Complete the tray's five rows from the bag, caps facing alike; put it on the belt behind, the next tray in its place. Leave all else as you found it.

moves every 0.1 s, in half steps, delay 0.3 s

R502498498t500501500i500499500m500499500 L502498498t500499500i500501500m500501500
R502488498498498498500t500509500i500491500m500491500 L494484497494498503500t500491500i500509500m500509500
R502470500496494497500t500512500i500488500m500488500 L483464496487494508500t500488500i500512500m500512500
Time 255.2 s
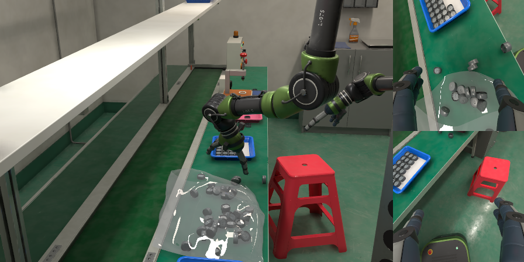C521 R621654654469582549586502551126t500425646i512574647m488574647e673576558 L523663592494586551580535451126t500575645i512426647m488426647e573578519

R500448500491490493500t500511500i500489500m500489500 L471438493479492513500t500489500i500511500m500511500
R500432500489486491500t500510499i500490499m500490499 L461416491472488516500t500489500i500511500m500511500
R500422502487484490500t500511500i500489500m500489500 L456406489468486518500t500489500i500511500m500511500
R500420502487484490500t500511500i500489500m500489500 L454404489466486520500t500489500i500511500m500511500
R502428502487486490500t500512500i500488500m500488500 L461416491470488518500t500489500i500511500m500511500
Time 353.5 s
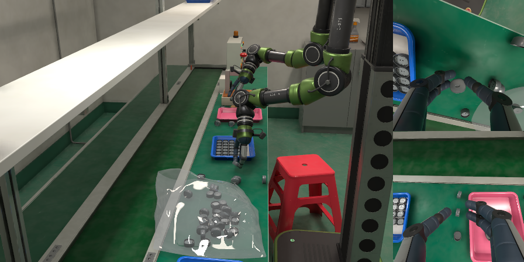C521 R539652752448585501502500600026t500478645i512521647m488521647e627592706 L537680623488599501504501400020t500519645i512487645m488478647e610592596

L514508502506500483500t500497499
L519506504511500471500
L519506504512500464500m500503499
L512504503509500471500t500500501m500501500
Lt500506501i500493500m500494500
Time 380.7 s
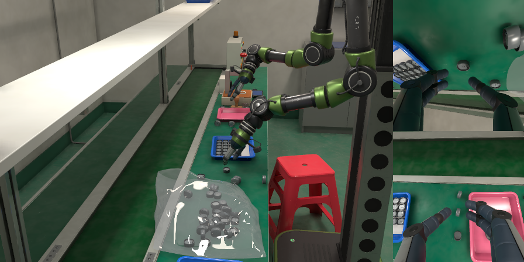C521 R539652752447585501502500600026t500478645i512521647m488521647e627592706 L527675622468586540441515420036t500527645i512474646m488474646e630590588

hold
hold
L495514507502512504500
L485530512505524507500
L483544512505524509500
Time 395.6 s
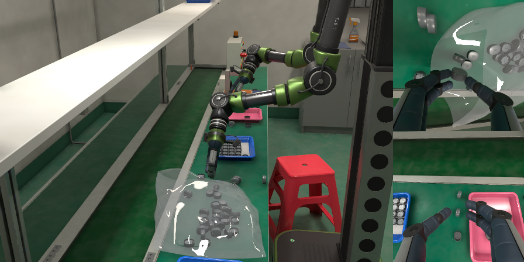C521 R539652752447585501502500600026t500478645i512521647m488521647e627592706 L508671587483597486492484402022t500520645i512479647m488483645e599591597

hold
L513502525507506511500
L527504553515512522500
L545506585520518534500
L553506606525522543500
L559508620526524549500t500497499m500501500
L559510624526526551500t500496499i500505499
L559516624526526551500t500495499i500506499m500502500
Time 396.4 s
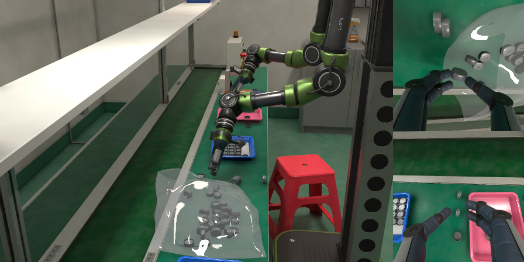C521 R539652752448585501502500600026t500478645i512521647m488521647e627592706 L511672596471596494487490401022t500520645i512479647m488483645e607592596

L556522616524524551500t500494499i500507499m500502500
L548532599521520544500t500494498i500508498m500502499
L537536576516516534500m500502499
L524540547511512521500t500494498i500510497m500503499
L513538525t500495499i500508498m500502500
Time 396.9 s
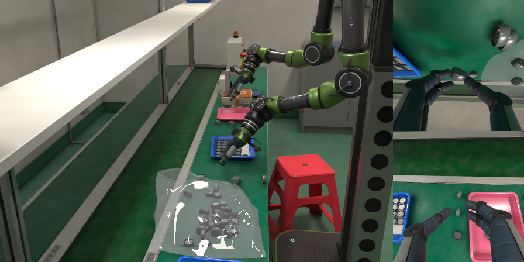C521 R539652752448585501502500600026t500478645i512521647m488521647e627592706 L522675621441579516473499404020t500519645i512478647m488485645e624591588

L505530509t500499499i500503499m500500501
L502520504502500502500t500501500i500499500m500498500
L502512500t500502500i500498500m500496500
L502504500t500503500i500497500m500495500
Lt500505500i500496500m500494500
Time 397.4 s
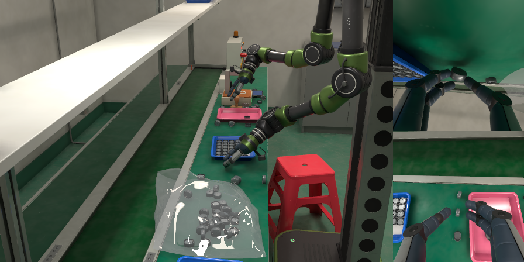C521 R539652752448585501502500600026t500478645i512521647m488521647e627592706 L526682629433571524467501406019t500519644i512478647m488487645e622591586

L504496498t500508500i500494499m500489501
L506494497t500507501i500496499m500490501
L507492495t500506501
L513492490m500495501
L520492483
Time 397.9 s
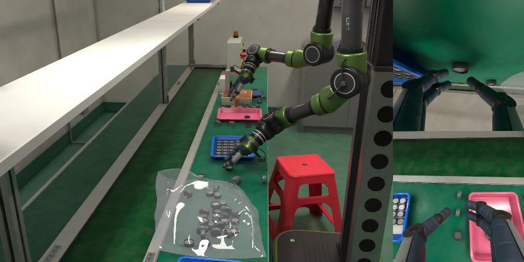C521 R539652752448585501502500600026t500478645i512521647m488521647e627592706 L526682629433570524468501405033t500525644i512473647m488478645e621592587

L528488479
L531480476t500497500i500503500m500502500
L528468479505492495500i500502500
L522458483515482488500i500503500
L511460491529460474500t500497500m500502500
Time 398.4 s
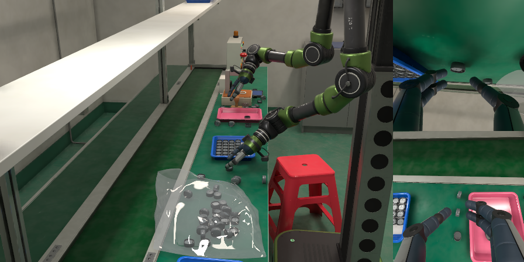C521 R539652752448585501502500600026t500478645i512521647m488521647e627592706 L529681626433570524468501405041t500530645i512471646m488472646e624591584

L504470498544438460500t500500501i500499500m500499500
L497484504552416449500t500501500i500501500m500501500
L493492509558404445500t500501500
L490496513556394443500i500501500
L489498511554390443500
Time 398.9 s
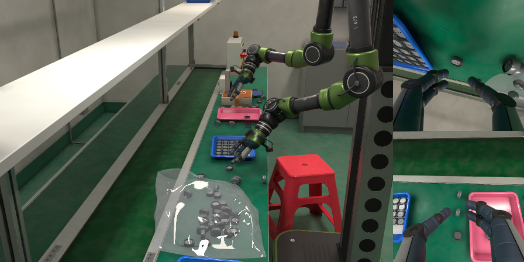C521 R539652752447585501502500600026t500478645i512521647m488521647e627592706 L532674623438576521492520402035t500526646i512474646m488474646e629590581

L487498512548384444500
L489498509542382447500
L489498509534378450500
L489500507528376450500
L487500508522374453500
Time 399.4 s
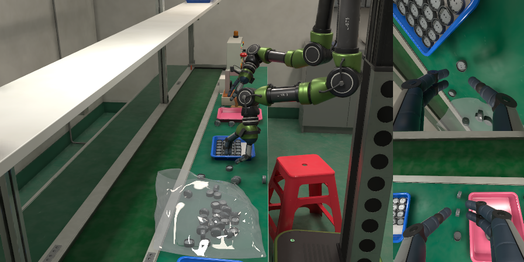C521 R539652752448585501502500600026t500478645i512521647m488521647e627592706 L530674625458590513567540438035t500527646i512474646m488475646e618592591

L489500507517372456500
L489500507509374461500
L491500507504378465500
L493498507501398472500
L497498504497422478500
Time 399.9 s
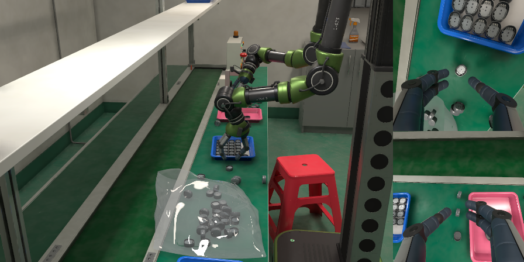C521 R539652752448585501502500600026t500478645i512521647m488521647e627592706 L528675627482598503596517520035t500527646i512474646m488475646e602592598

L500498502498452486500
hold
hold
hold
hold
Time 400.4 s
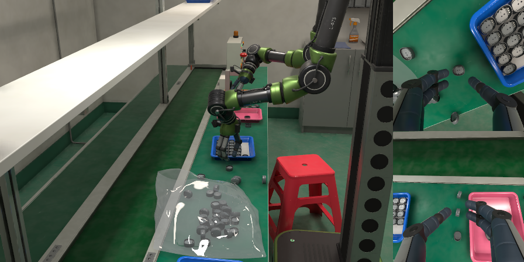C521 R539652752447585501502500600026t500478645i512521647m488521647e627592706 L527675628500600497570503572035t500527646i512474646m488475646e595591599

L502516500504500502500
L502534498508500501500
L502548498510500501500
L502552498510502501500
L502544498508502501500
L502530500
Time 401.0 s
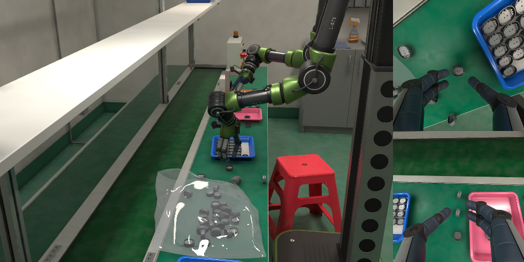C521 R539652752447585501502500600026t500478645i512521647m488521647e627592706 L527677628500600498568501573035t500527646i512474646m488475646e595591598

L500516500
L502506500
hold
Lt500496500i500504500m500503500
Lt500495500m500504500
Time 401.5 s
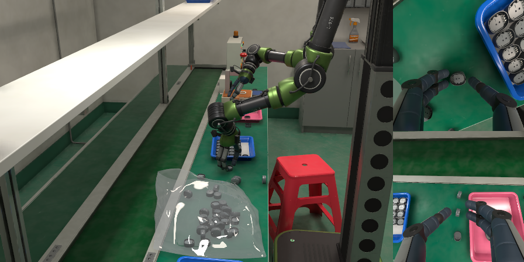C521 R539652752448585501502500600026t500478645i512521647m488521647e627592706 L527685628500600503569498573035t500527646i512474646m488475646e591590599

Lt500495500i500504500m500504500
Lt500495500i500504500m500504500
Li500504500m500504500
Lt500497499i500501500m500501500
Lt500495498i500503499m500504499
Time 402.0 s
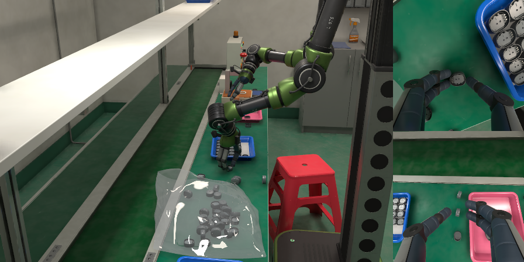C521 R539652752448585501502500600026t500478645i512521647m488521647e627592706 L527685628500600503569498573027t500522646i512478646m488478646e591590599

Lt500492497i500504498m500506498
Li500505498
Lt500492498i500506499m500508498
Lt500494498i500504499m500506498
Lt500495499i500503500
